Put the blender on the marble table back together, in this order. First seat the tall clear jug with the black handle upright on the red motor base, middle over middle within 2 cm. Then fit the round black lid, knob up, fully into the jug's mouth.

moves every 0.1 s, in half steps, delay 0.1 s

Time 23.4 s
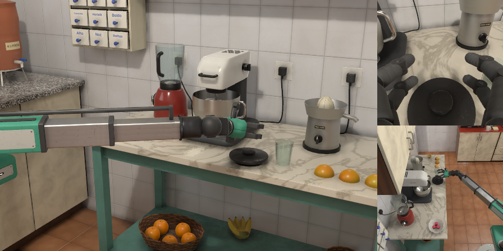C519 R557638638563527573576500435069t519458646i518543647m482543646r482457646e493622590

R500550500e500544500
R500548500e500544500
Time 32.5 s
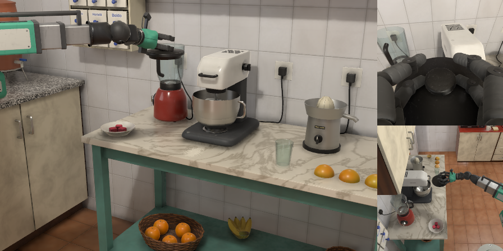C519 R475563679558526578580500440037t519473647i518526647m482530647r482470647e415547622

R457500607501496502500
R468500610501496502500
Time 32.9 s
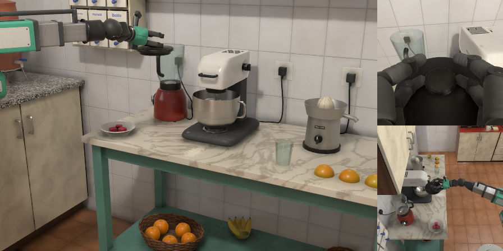C519 R466563703556526579582500442037t519473647i518526647m482530647r482470647e411547643

R496500615500496500500
R505498614500496500500
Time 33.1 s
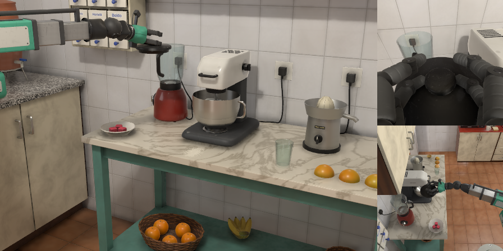C519 R465563715555526580582500443037t519473647i518526647m482530647r482470647e412547654

R512498615500496500500
R518500614500496500500
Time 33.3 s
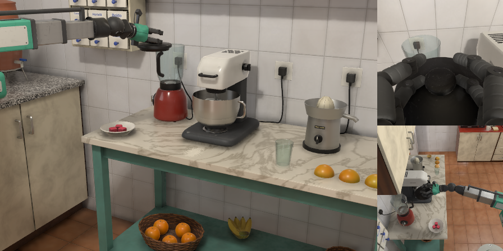C519 R465563728554526580583500444037t519473647i518526647m482530647r482470647e415547665

R524500613500496500500
R529498612500496500500
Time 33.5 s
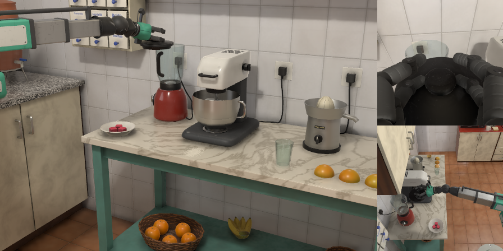C519 R468563741552526581584500446037t519473647i518526647m482530647r482470647e419547677

R534498609
R534500600500498500500
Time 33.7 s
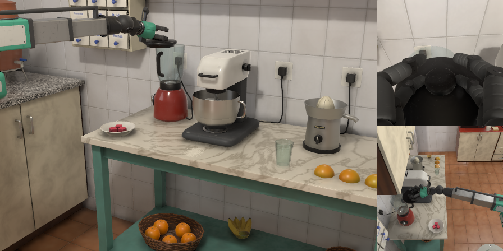C519 R471563754551526582585500447037t519473647i518526647m482530647r482470647e423547688

R533500587
R528498569500498500500
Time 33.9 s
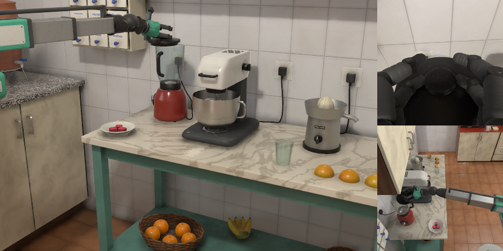C519 R475563764551526582585500447037t519473647i518526647m482530647r482470647e428547698

R520498548
R514498529500498500500
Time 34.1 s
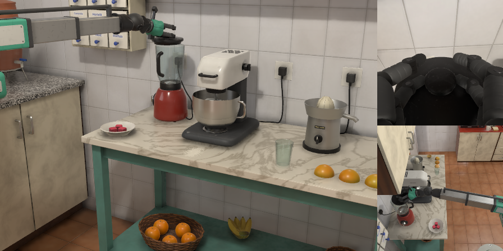C519 R478563771550526582585500448037t519473647i518526647m482530647r482470647e431547703

hold
R501500502
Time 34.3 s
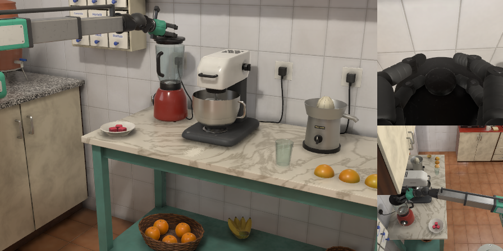C519 R479563774550526583586500448037t519473647i518526647m482530647r482470647e432547705

hold
hold
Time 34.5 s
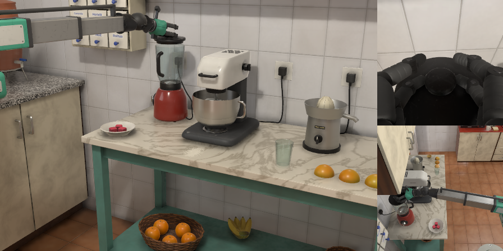C519 R479563774550526583586500448037t519473647i518526647m482530647r482470647e432547705

R500502500
R500514500e500514500
R500530500e500532500
R500538500e500538500
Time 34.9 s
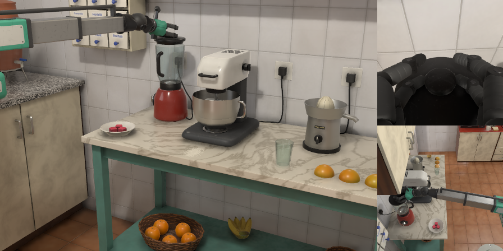C519 R479565774550526583586500448037t519473647i518526647m482530647r482470647e432550705

R500532500e500532500
hold
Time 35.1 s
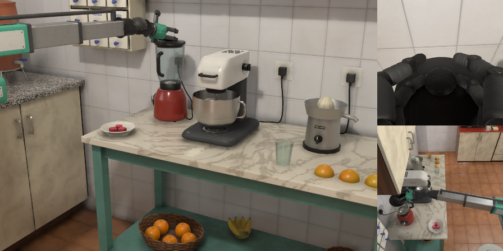C519 R479569774550526583586500448037t519473647i518526647m482530647r482470647e432554705

hold
hold
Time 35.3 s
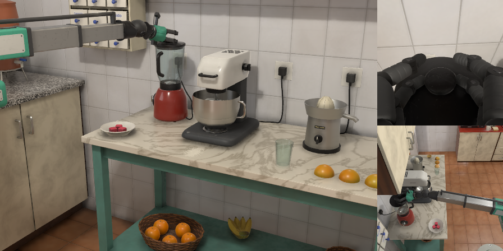C519 R479569774550525583586500448037t519473647i518526647m482530647r482470647e432554705

hold
hold
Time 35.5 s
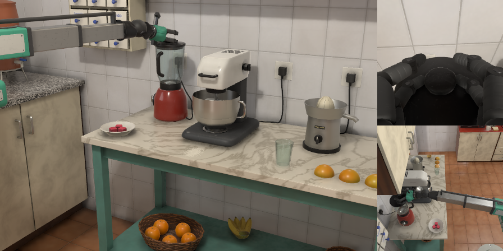C519 R479569774550525583586500448037t519473647i518526647m482530647r482470647e432554705

Rt500482500i500516500m500504500r500496500
Rt500481500i500517500m500520501r500480501
Ri500517500m500521501r500479501
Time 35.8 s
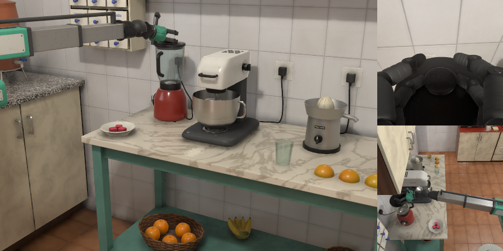C519 R479569774550525583586500448052t519465647i518533647m482531647r482469647e432554705

Rm500521500r500479500
Rm500520499r500479499
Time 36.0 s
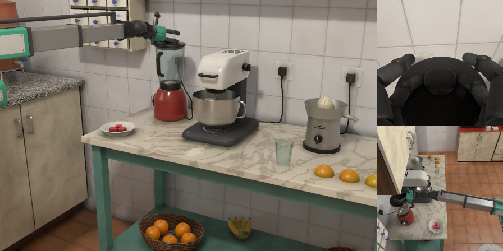C519 R479569774550525583586500448071t519455647i518543647m482542648r482459648e432554705

Rm500518497r500481497
Rm500514497r500485497
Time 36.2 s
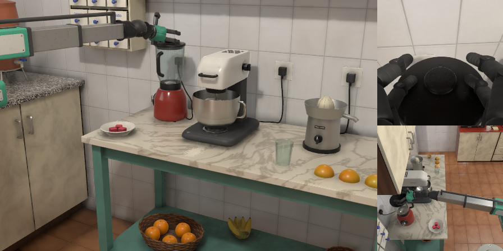C519 R479569774550525583586500448074t519455647i518545647m482550648r482450648e432554705

hold
hold
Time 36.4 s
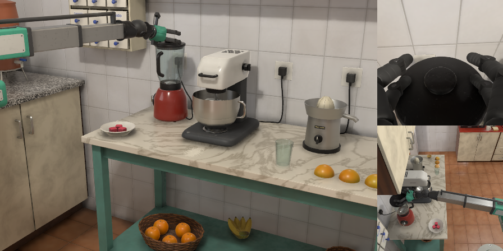C519 R479569774550525583586500448075t519455647i518545647m482556646r482444646e432554705

hold
R494496490503500498500
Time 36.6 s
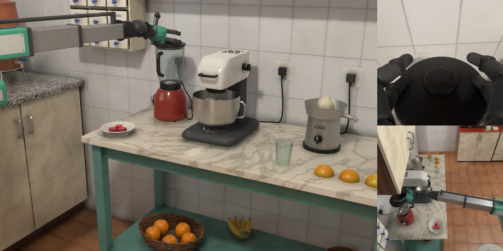C519 R479569774550525583586500448075t519455647i518545647m482557645r482443645e432554705

R484486475507500496500
R469480449509500495500m500501500r500499500
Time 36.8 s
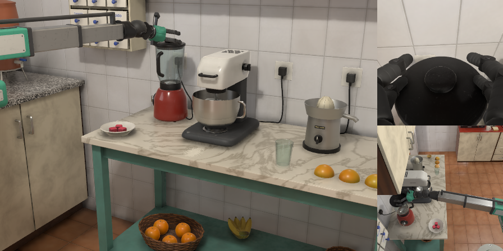C519 R478568771550522583586500448075t519455647i518545647m482561645r482439645e430554702

R456482426507500496500
R449488414505500497500
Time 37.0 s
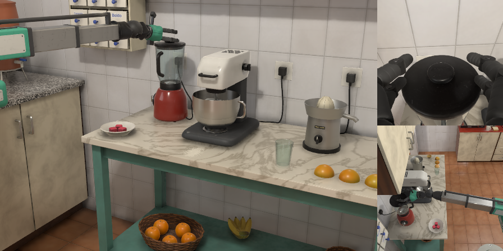C519 R473566763551519584586500448075t519455647i518545647m482561645r482439645e425554694

R447492410503500498500
R445494410
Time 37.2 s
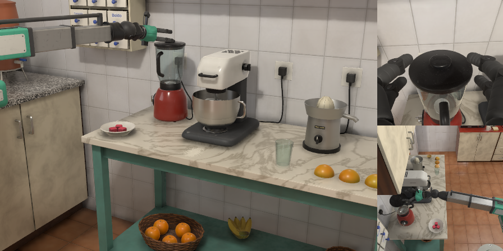C519 R467565753551518584586500448075t519455647i518545647m482560645r482439645e418554684

R445498410502500499500
R449500414
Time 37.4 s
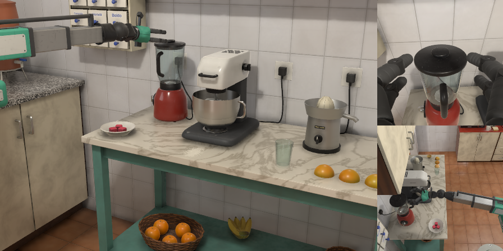C519 R461565743551517584586500448075t519455647i518545647m482560645r482439645e412554674

R454500423
R464502440
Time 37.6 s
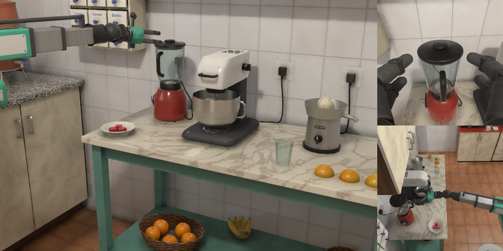C519 R455565734551517584585500448075t519455647i518545647m482560645r482439645e406554665

R476502461
R489502481
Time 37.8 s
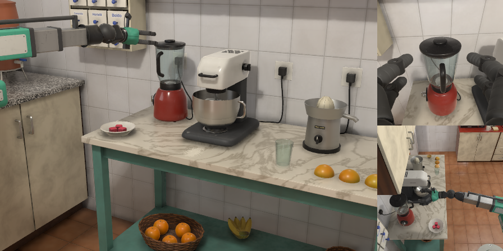C519 R452565730551517584586500448075t519455647i518545647m482560645r482439645e403554661

hold
hold
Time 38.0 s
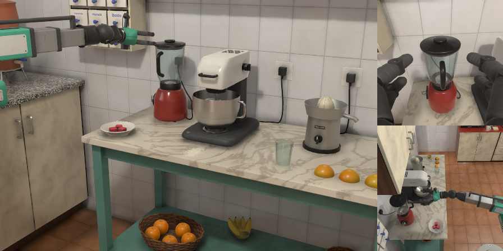C519 R452565729551517584586500448075t519455647i518545647m482560645r482439645e403554660

hold
hold
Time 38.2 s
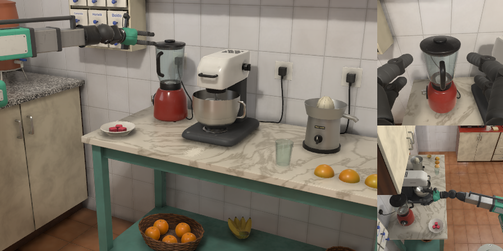C519 R452565729551517584586500448075t519455647i518545647m482560645r482439645e403554660

hold
hold
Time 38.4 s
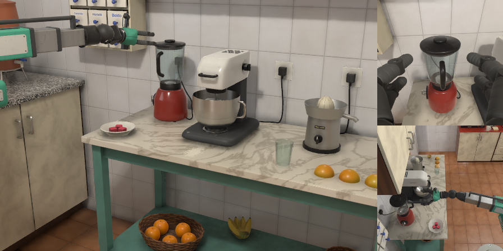C519 R452565729551517584586500448075t519455647i518545647m482560645r482439645e403554660

hold
hold
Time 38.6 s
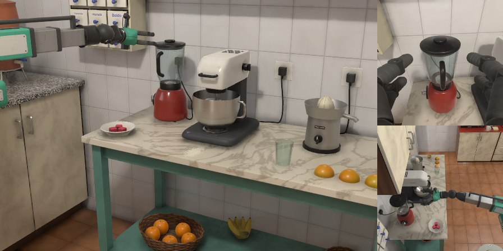C519 R452565729551517584586500448075t519455647i518545647m482560645r482439645e403554660

hold
hold
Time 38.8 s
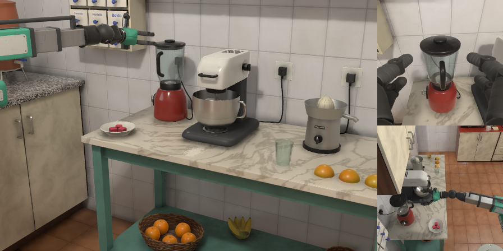C519 R452565729551517584586500448075t519455647i518545647m482560645r482439645e403554660

done
